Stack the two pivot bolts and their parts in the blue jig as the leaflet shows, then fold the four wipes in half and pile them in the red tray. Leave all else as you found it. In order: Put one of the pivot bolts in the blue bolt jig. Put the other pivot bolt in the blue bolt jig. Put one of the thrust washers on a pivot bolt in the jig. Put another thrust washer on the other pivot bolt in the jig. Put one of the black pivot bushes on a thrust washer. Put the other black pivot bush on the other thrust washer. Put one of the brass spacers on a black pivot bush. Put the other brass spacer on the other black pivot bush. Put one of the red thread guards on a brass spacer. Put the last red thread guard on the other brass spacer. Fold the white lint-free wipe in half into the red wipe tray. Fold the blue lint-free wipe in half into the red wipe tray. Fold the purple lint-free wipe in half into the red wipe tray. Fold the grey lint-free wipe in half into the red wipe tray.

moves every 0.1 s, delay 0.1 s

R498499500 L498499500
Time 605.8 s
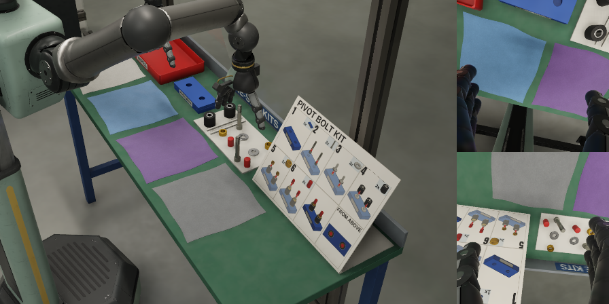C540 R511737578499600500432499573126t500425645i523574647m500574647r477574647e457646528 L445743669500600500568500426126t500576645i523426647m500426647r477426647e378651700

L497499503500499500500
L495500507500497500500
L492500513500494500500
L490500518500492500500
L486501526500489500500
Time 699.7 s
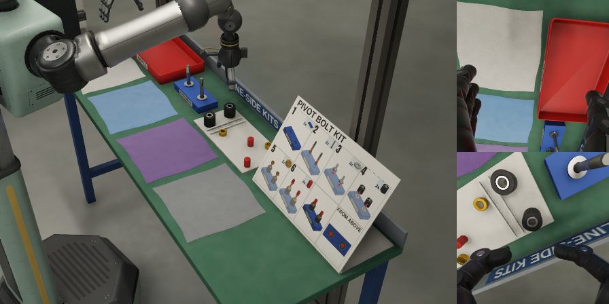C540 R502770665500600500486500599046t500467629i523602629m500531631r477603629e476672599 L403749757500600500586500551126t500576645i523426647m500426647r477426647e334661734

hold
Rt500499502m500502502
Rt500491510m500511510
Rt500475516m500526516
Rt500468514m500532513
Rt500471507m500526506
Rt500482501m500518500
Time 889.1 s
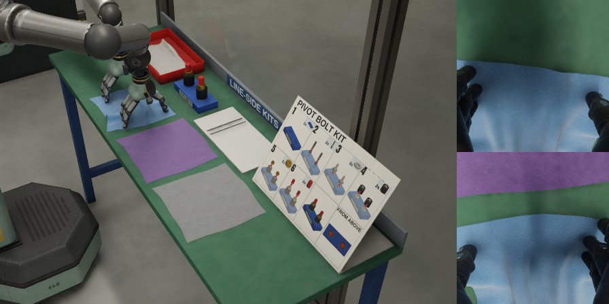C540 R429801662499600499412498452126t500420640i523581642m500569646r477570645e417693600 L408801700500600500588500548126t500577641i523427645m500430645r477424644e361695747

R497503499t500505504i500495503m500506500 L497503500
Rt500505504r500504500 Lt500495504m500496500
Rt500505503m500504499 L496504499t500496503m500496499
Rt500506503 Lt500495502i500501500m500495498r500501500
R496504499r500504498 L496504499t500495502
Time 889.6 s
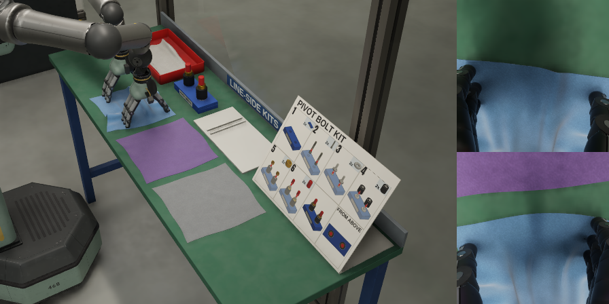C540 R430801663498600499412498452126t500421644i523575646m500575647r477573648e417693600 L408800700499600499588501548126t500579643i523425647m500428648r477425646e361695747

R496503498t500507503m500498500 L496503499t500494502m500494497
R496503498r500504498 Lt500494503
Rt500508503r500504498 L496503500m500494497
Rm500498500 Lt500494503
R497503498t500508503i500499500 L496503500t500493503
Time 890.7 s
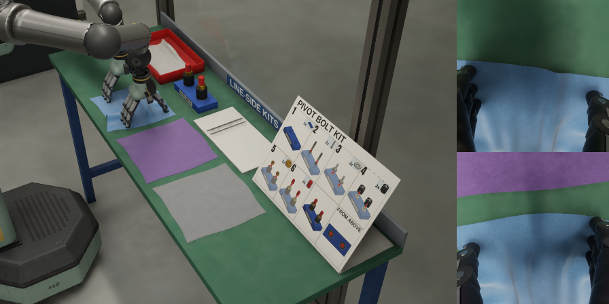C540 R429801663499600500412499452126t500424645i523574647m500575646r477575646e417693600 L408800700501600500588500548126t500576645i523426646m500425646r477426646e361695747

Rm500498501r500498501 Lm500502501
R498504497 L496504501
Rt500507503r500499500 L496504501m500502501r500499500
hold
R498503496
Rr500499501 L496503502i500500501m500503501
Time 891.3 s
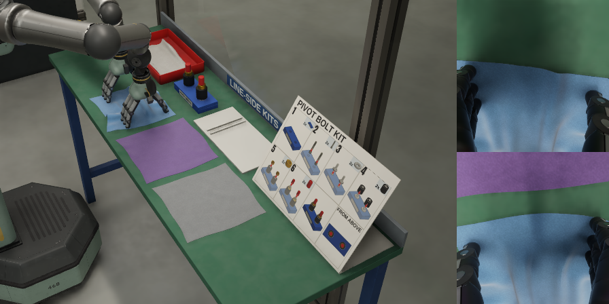C540 R429801663499600500412499452126t500424645i523574646m500574647r477575646e417693600 L408800700501600500588500548126t500576645i523426646m500425646r477426647e361695748

R498504496m500498501
Rt500507502
L496504501
R498504496 L496504502t500494502i500501500m500502501
hold
Rm500497500r500499499
R499503496 L495503502
hold
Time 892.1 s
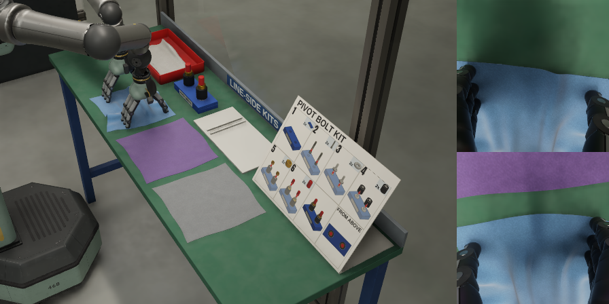C540 R430801662499600500412499453126t500425645i523574646m500574647r477574647e416693599 L408800700501600500588500548126t500575645i523425647m500426646r477425647e361695748

R498504496i500498501 Li500501500m500502501
Rt500505503m500499501 Li500501500
Rt500505502r500501501 L497504501t500496501
Rt500505502m500500501 Lr500501500
R499504497
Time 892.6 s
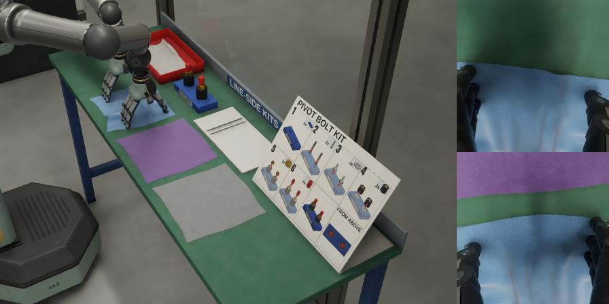C540 R429801662500600500412500452126t500425645i523574647m500572647r477574646e416693599 L408800701500600500588500548126t500574645i523426646m500426647r477425647e361695748

R498502496t500504502 L497502501
R498498496m500501500 L497498501
R497495496 L497494501t500497502
R497492498t500503501i500499500m500501499 L497490501m500500501
R497491499t500500499i500501500 L498491501t500501500m500499499
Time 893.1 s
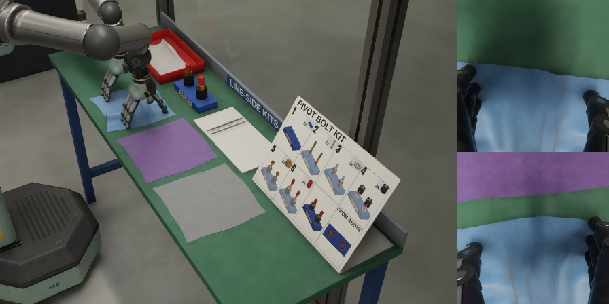C540 R430800661499600499412499452126t500427646i523573647m500573647r477574647e416693598 L407800701500600500588500548126t500573645i523426647m500427647r477426647e361694748

Rt500497498 Lt500503499m500499499
Rt500496499 L498499500
Rt500496499
hold
hold
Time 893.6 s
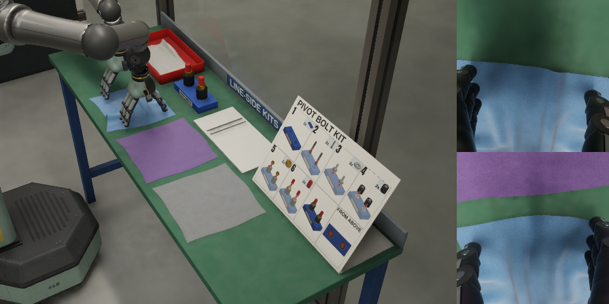C540 R429798661499600499412499452126t500425645i523574647m500574647r477574647e415692597 L407797701500600500588500548126t500575646i523426647m500427647r477426647e361692749

Rt500502500i500498500m500498500r500498500 Lt500499499i500502500m500502500r500502500
Rt500506500i500495500m500494500r500494500 Lt500495499i500505500m500505500r500505500
Rt500508500i500492500m500492500r500492500 Lt500492500i500508500m500508500r500508500
Rt500510499i500491499m500490500r500491499 Lt500491500i500510500m500509500r500510500
Rt500510499i500490499m500490500r500490499 Lt500490500i500510500m500510500r500510500
Rt500508499i500490499m500490499r500490499 Lt500492500i500510500m500510500r500510500
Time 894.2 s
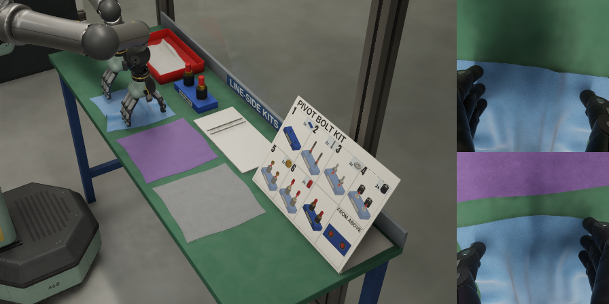C540 R429798661499600499412499452114t500433645i523565647m500564647r477565647e416692597 L407797701500600500588500548114t500567645i523435647m500435647r477435647e361692749

Rt500507500i500490500m500490500r500490500 Lt500493500i500510500m500511500r500510500
Rt500506500i500490500m500489500r500490500 Lt500494500i500511500m500511500r500511500
Rt500507500i500489500m500489500r500489500 Lt500494500i500511500m500511500r500511500
Rt500508500i500489500m500489500r500488500 Lt500493499i500511500m500511500r500511500
Rt500509500i500489500m500489500r500488500 Lt500492499i500511500m500511500r500511500
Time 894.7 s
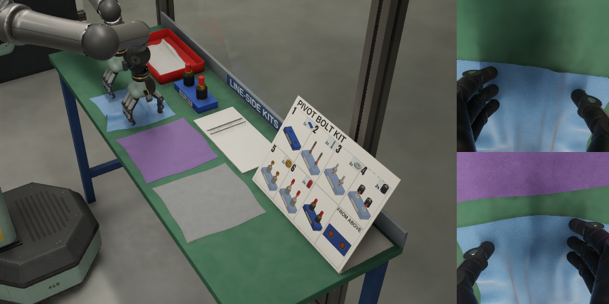C540 R429798661499600499412499452087t500444645i523549647m500548647r477549646e416692597 L407797701500600500588500548087t500557646i523452647m500452647r477452647e361692749

Rt500509500i500489500m500488500r500489500 Lt500491500i500511500m500511500r500511500
Rt500509500i500490500m500495500r500495500 Lt500490500i500505500m500505500r500505500
Rt500510500i500495500m500495500r500495500 Lt500490500i500505500m500505500r500505500
Rt500510500i500496500m500496500r500496500 Lt500490500i500504500m500504500r500505500
Rt500510500r500496500 Lt500490500i500504500
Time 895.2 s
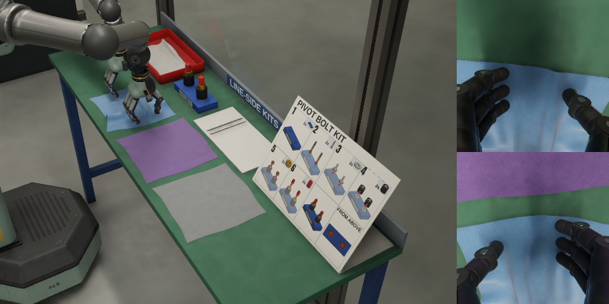C540 R429798661499600499412499452062t500455645i523534647m500535647r477536646e416692597 L407797701500600500588500548063t500545645i523464647m500464647r477464647e361693749

Rt500502500i500497500m500498500r500498500 Lt500498499r500502499
Rt500508498i500494499m500494499r500494499 Lt500491499i500506499m500506499r500506499
Rt500503500i500499500m500499500r500499500 Lt500498500i500501500m500501500r500501500
Rt500504499i500499500m500499500r500499500 Lt500497500i500501500m500501500r500501500
Rt500501500i500503500m500502500r500502500 Li500498500m500498500r500498500
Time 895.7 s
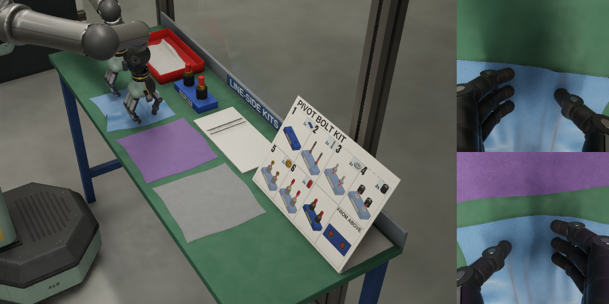C540 R429798661499600499412499452046t500465645i523529646m500530646r477530646e416692597 L407797701500600500588500548047t500535645i523470647m500470647r477470646e361693749

R498498500m500502500 L499498500r500498500
R497498499i500502500r500501500
R496497499 L498497500
R496497499
R496497499 L498497499
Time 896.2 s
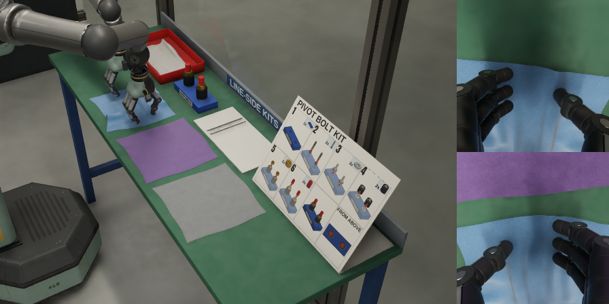C540 R428797660499600499412499452048t500466645i523532646m500532646r477532646e415692597 L407797701500600500588500548049t500534645i523468647m500468647r477468646e361692749

R496497499
R496497499 L498497499
R496497498
R496498498 L498497500
R496498499
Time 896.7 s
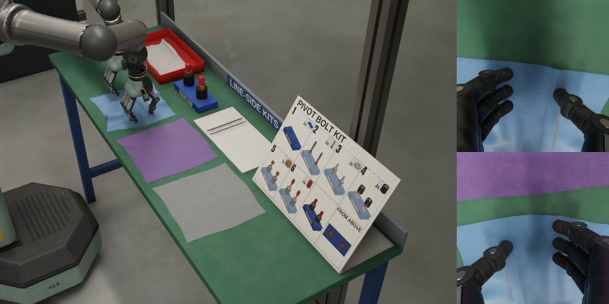C540 R427796659499600499412499452048t500466645i523532646m500532646r477532646e415692595 L407796700500600500588500548049t500534645i523468647m500468647r477468646e361692749

R496497499 L499497499
R496497499
R496498499 L498498499
R497498499 L498498500
L498498500
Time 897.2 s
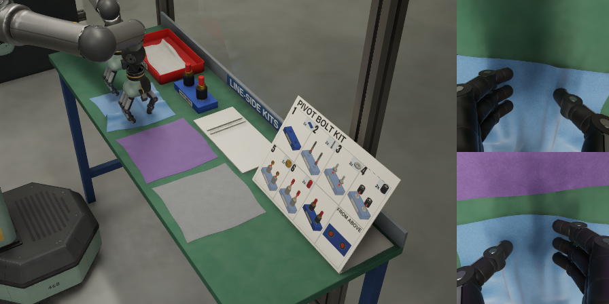C540 R425796659499600499412499452048t500466645i523532646m500532646r477532646e414692594 L406795700500600500588500548049t500534645i523468647m500468647r477468646e361691749

R498498500
hold
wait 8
R499500500 L499500500
R499502500500501500500 L499501500500501500500
R498504501500502500500 L499504500499502500500
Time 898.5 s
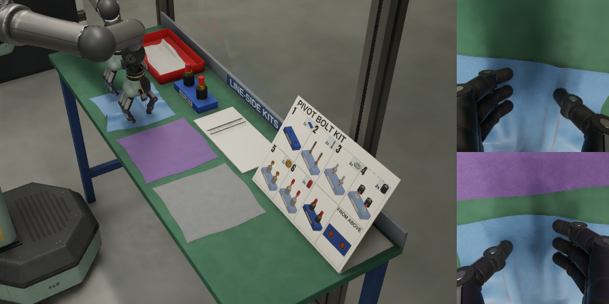C540 R425796658499600499412499452048t500466645i523532646m500532646r477532646e414692594 L406795699500600500588500547049t500534645i523468647m500468647r477468646e361691749

R498506502500502500500 L499506499499502500500
R499506502500502500500 L499506500500502500500
R499506502500502500500 L499506500500502500500
R499505501500502500500 L499505499500502500500
R499503501 L499503499
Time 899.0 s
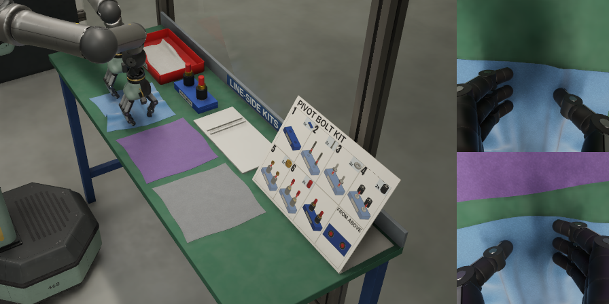C540 R425799659498600499410498456048t500466645i523532646m500532646r477532646e415693595 L407798699499600500590501544049t500534645i523468647m500468647r477468646e361693748

hold
hold
L498499501
hold
hold
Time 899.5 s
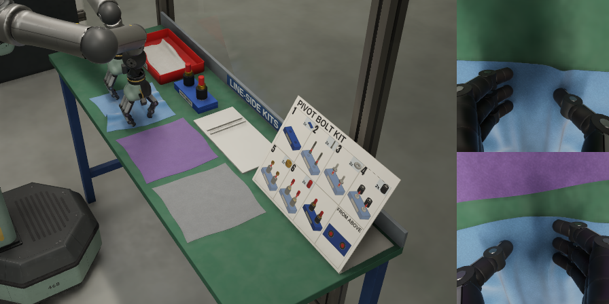C540 R425800659498600499410498457048t500466645i523532646m500532646r477532646e415694596 L407799699499600500590501543049t500534645i523468647m500468647r477468646e361694747

hold
R498500500 L499501500
R498502500 L499502500
R499503500 L499502500
R499503500 L499502501
L498503501
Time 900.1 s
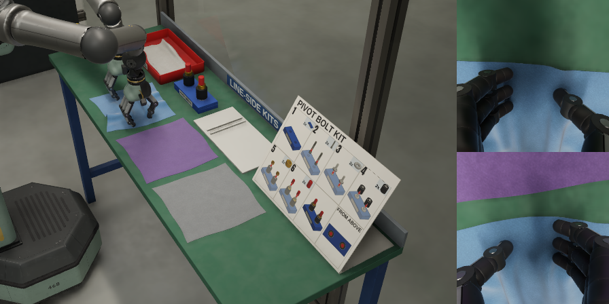C540 R425801659499600499410499457048t500466644i523532646m500532646r477532646e415694596 L407800699500600500590501544049t500534645i523468647m500468647r477468646e361694747

Rt500500501 Lt500499500
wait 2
Rt500501500i500498500m500498500r500498500 Lt500498500i500502500m500502500r500502500
Rt500505500i500496500m500495500r500496500 Lt500495500i500505500m500505500r500505500
R499502500
Rr500496500 L499502501t500499500m500505500r500505500
Rt500505500i500496500m500495500r500496500 Li500505500m500505500r500504500
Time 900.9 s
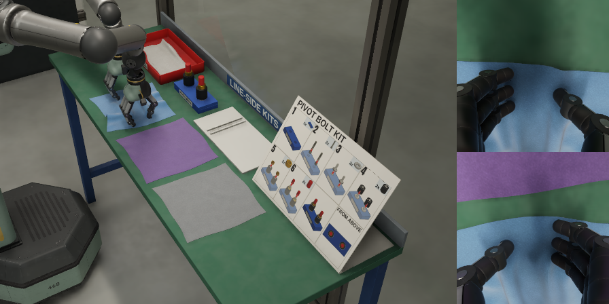C540 R425801659499600499410499456044t500468645i523532646m500530646r477529646e415694596 L407800699500600500590500544047t500534645i523469646m500470647r477472646e361694747

Rt500505500r500496500 Lm500505500r500504500
Rt500505500i500495500m500495500r500496500 Li500505500m500505500r500504500
Rt500506500m500495500r500496500 Li500505500m500505500r500504500
R498503499i500495500m500495500r500496500 Lm500505500r500504500
Rt500506500m500495500r500495500 Lt500499500i500501500m500505500r500504500
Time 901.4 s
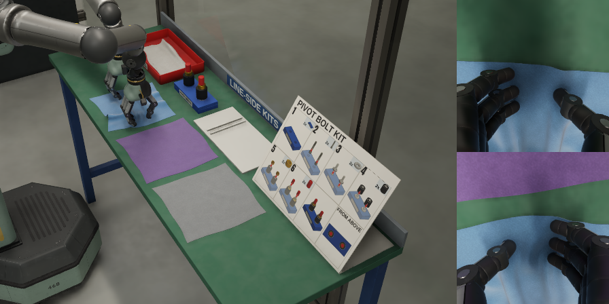C540 R425800660499600500410499456039t500470645i523529646m500527647r477525646e415694596 L407800699499600500590501544040t500534645i523470647m500476647r477477646e361694747

Rt500506499i500495500m500494499r500495500 Lm500505500r500504500
R499502499t500507499i500495500r500495500 Lm500505500r500504500
Ri500495500m500494500r500495500 Lm500506500r500504500
Rt500506500i500495500m500496500r500495500 L499503501t500499500m500501499r500504500
R500503500t500505500i500495500m500496500r500494500 Lr500504500
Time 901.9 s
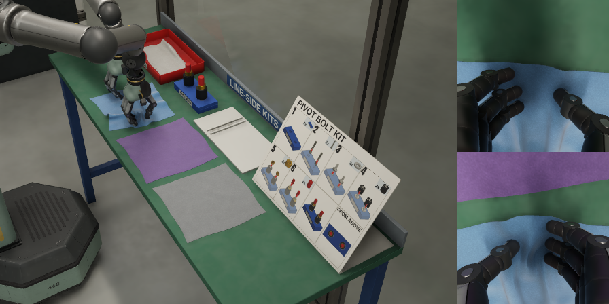C540 R425800659499600500410498456029t500475645i523524647m500522646r477520647e415694596 L407800699499600500590501543037t500535645i523470647m500479647r477483646e361694747

R500503500t500505500i500495500m500495500r500494500 L499502501r500504500
Rt500506500i500494500m500495500r500498500 Lr500504500
R501502500t500506499m500495500r500499499 Lr500504500
Rt500506499i500499499m500495500 L499503501m500499500r500505500
Rt500506500m500495500 Lr500505500
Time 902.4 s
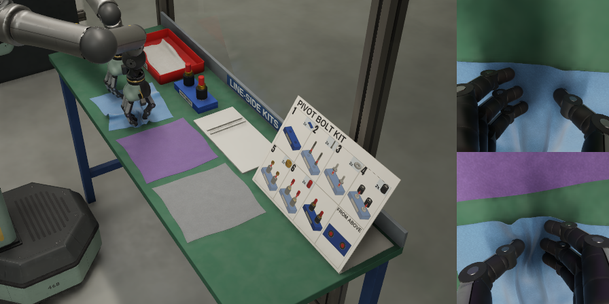C540 R425800659498600499410498456016t500482645i523522647m500516647r477518647e415694596 L407800699499600500590501543037t500534645i523470647m500480646r477489647e361694747

Rm500495500 Lr500501500
R500502500t500504500i500499500m500495500 L499502501t500496500i500502500m500501500r500502499
Rt500505500m500499500 Lt500493498i500504499m500503499r500504498
Rt500506499
Rt500505500 Lt500493499m500503500
